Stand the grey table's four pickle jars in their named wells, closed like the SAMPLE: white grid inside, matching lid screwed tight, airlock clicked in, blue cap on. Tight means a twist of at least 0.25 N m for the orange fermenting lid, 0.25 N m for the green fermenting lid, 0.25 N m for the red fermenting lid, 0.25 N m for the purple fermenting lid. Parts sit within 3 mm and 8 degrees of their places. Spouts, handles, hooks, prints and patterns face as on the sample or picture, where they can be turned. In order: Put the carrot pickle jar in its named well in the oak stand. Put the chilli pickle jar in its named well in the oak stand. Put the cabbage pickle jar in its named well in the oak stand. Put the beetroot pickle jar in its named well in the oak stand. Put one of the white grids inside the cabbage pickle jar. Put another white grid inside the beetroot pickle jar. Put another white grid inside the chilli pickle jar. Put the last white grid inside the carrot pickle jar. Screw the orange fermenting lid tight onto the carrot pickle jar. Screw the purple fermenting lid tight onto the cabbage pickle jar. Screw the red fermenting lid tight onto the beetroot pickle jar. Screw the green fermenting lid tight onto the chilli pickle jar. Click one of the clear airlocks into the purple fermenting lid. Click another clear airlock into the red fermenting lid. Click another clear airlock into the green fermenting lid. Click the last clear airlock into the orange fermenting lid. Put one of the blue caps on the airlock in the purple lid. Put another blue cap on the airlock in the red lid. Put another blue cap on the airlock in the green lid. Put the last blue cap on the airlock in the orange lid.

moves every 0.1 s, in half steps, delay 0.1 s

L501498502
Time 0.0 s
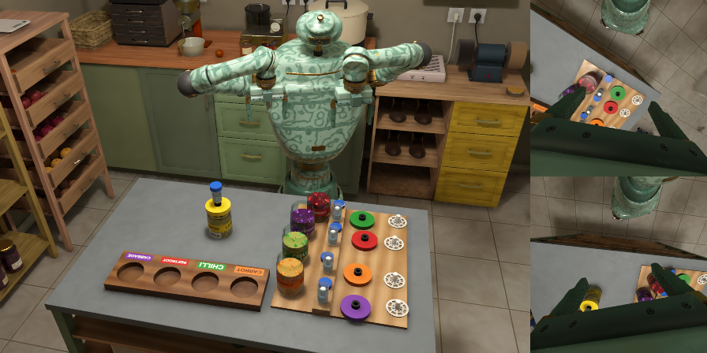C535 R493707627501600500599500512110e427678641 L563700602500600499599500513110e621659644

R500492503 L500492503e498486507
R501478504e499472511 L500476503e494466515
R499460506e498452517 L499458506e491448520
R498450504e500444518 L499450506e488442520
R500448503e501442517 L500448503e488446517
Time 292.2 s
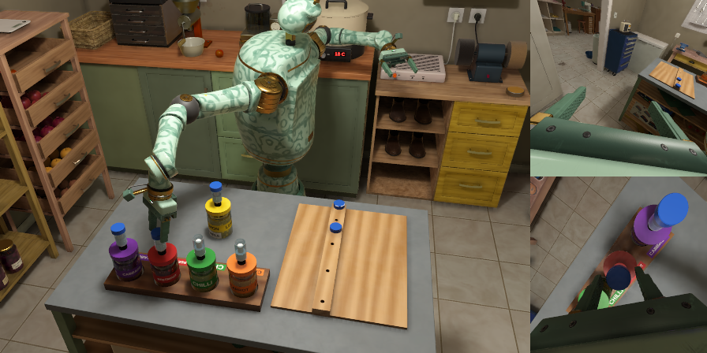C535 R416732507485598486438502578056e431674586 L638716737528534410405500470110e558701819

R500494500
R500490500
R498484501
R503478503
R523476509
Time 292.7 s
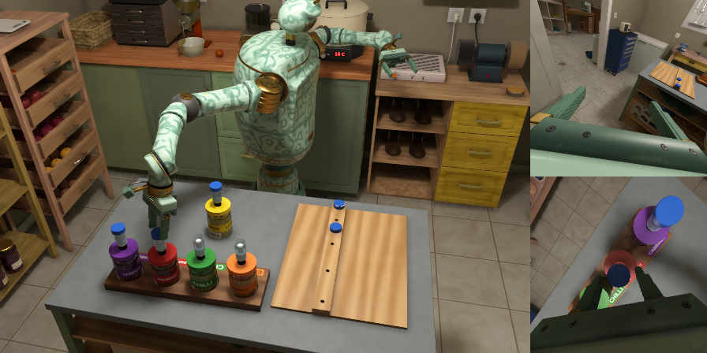C535 R417729507485598486438502578056e431673587 L638716737528534410405500470110e558701819

R551476518502498499500
R578482529504496499500
R596492535506496498500
R607500536
R609506535505498496500
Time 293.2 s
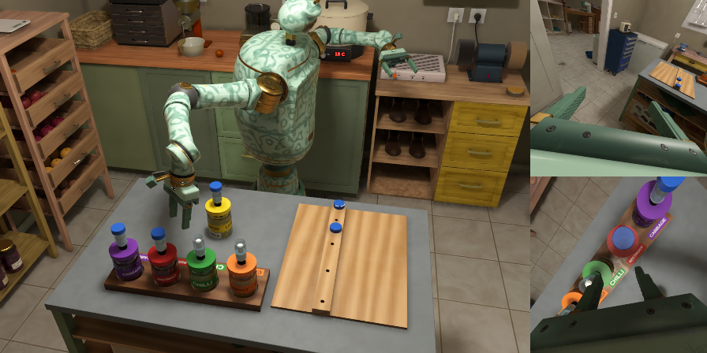C535 R437725514486598488436500577056e430665591 L638716737528534410405500470110e558701819

R608510533503496495500
R609512532503496495500e511488491
R609514532503496495500e514494483
R609514532505496496500e519494476
R609514532505496496500
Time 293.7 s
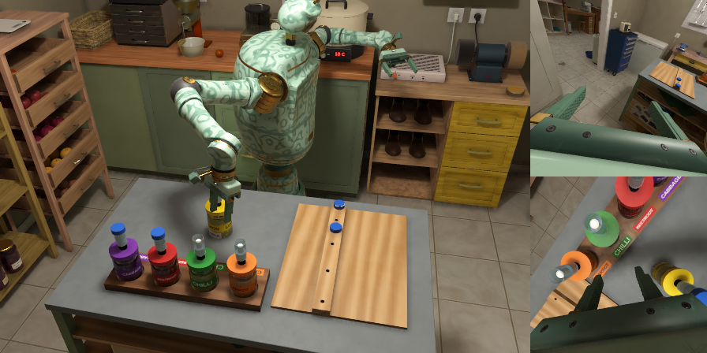C535 R465728523489599491433500575056e433661588 L638716737528534410405500470110e558701819

R608514531503496495500
R608516531503496495500
R609516532503496495500
R608520533503496495500
R606524535503496495500e540526454
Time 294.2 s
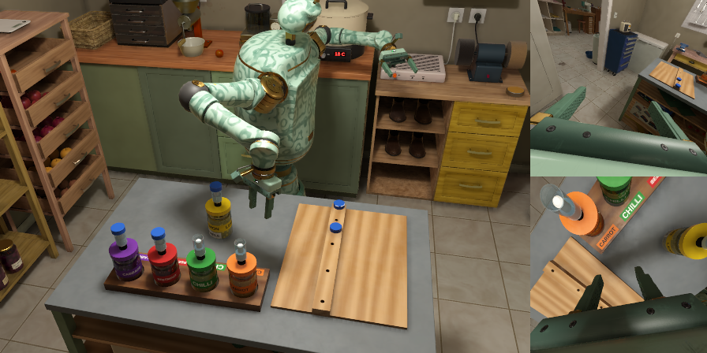C535 R497733532493600493431500572056e442661578 L638716737528534410405500470110e558701819

R602528536505496496500
R599534538505496496500
R594544539503496495500
R591550542503496495500
R588554544503496495500
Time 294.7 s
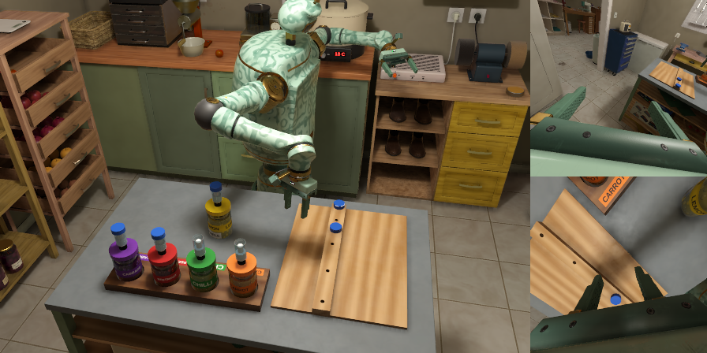C535 R520742541496600496428500570056e455672566 L638716737528534410405500470110e558701819

R584560545
R580562543502496496500
R579562546505496496500
R575558544505496496500
R569552540502498496500
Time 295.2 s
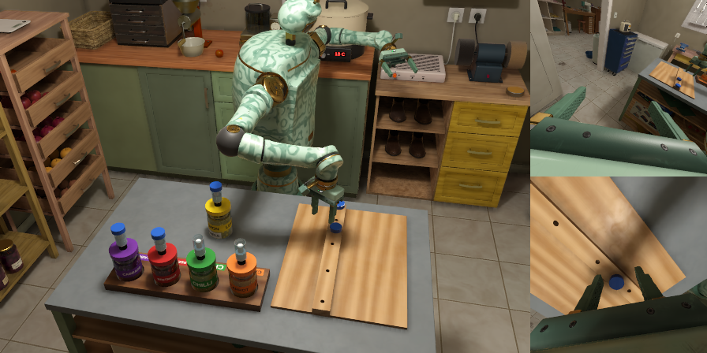C535 R541758553498600500426499567056e471691558 L638716737528534410405500470110e558701819

R551538531500498497500
R531522519500498497500
R515510509
hold
R500500500
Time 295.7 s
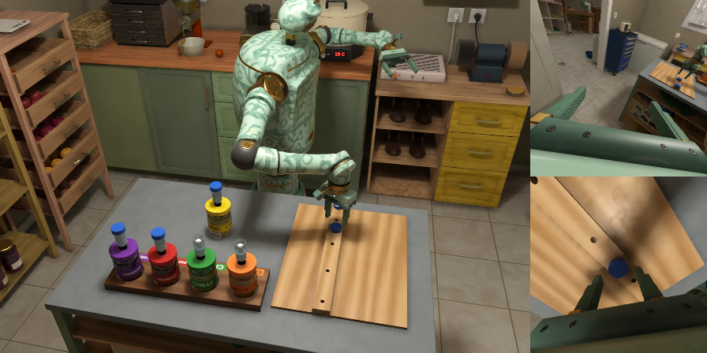C535 R549764557500600500425500567056e478699557 L638716737528534410405500470110e558701819

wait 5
R500510500
R499520498
R499532498
R499536498502498499500
R500530500
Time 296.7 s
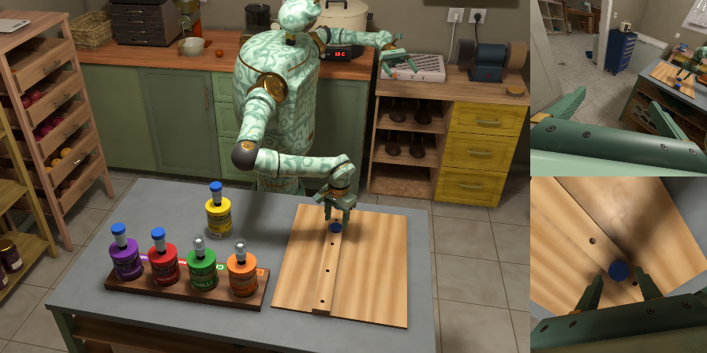C535 R549770557500600500425500566056e478701558 L638716737528534410405500470110e558701819

R500518500500500500500
R498508501
hold
hold
R500498500500500500460
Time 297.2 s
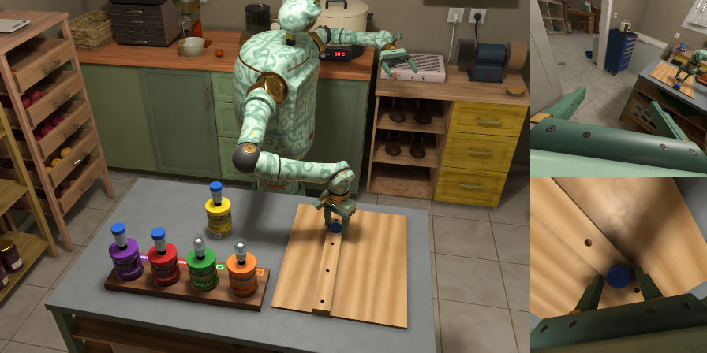C535 R549773557500600501425500566056e478702558 L638716737528534410405500470110e558701819

R500500500500500500460
R500500500500500500461
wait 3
R500488500
R497474497
R484458490
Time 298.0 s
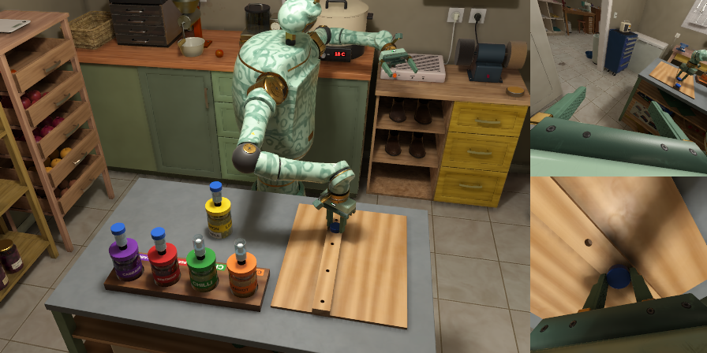C535 R550771557500600500425500566038e478701557 L638716737528534410405500470110e558701819

R465448479
R448438471
R437432464
R433430459
R432428458
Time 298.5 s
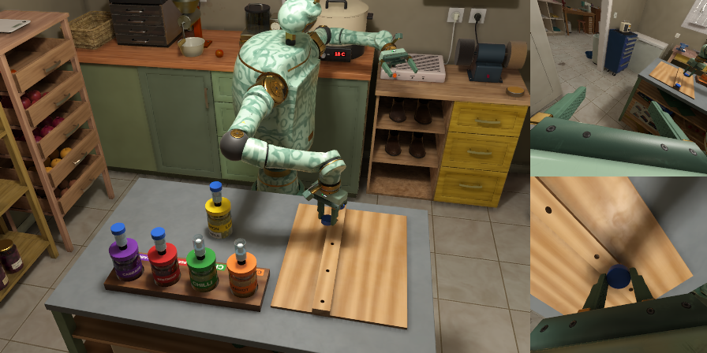C535 R538756550501600500425500566038e466684560 L638716737528534410405500470110e558701819

R430430459e448438527
R429430457
R426436457
R423442457
R419450455500500503500
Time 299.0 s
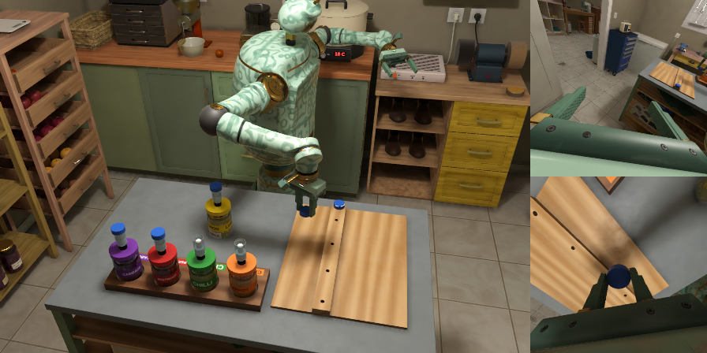C535 R519738539501600501425501566038e452669568 L638716737528534410405500470110e558701819

R415456453
R414464454
R410470453
R407476452e471496524
R407482452
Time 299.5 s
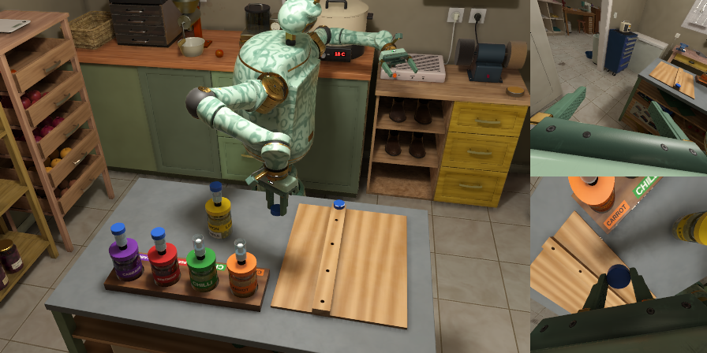C535 R496728527501600501425500566038e443663576 L638716737528534410405500470110e558701819

R407484452
R405484454
R405484454500502503500
R407484452
R407488452
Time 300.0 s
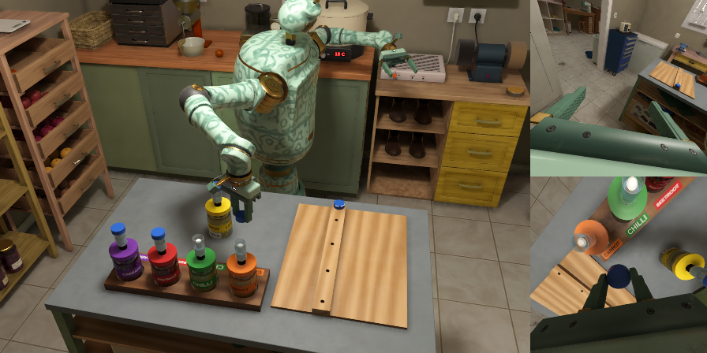C535 R471724514500600501425500567038e440664579 L638716737528534410405500470110e558701819

R410492453
R414496454
R422500458
R443504469
R465504479
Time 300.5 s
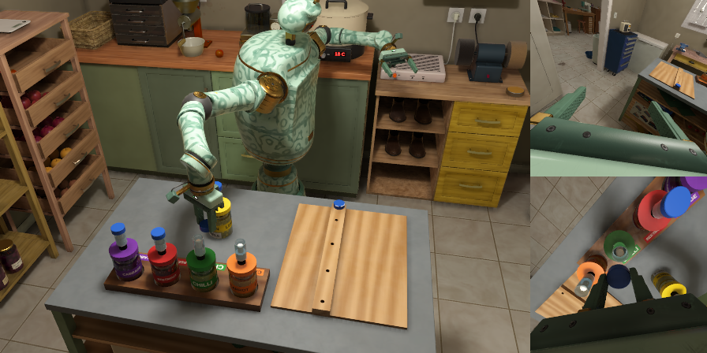C535 R448723503501600501425500567038e443669574 L638716737528534410405500470110e558701819

R484502490
hold
hold
hold
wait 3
R501508502500500497500
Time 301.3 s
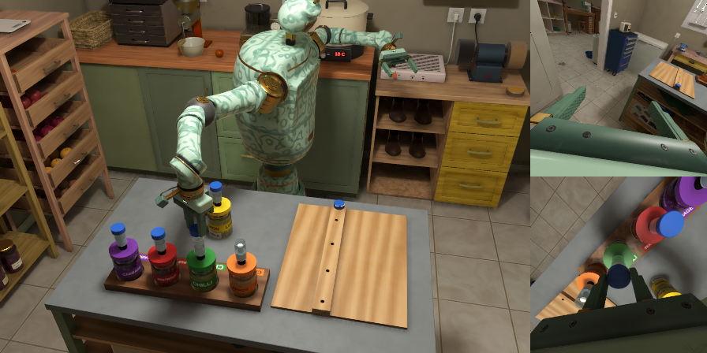C535 R445724501500600500425500567038e444670573 L638716737528534410405500470110e558701819

R503516500
R502518499500498497500
R500518500
R500518500499500498500
R498518501
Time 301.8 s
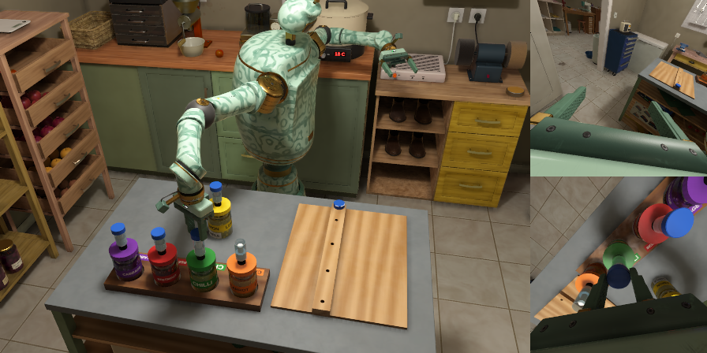C535 R446729501502600500425502566038e444672573 L638716737528534410405500470110e558701819

R498520501
R500526500
R502526499
R502524499
R502526499
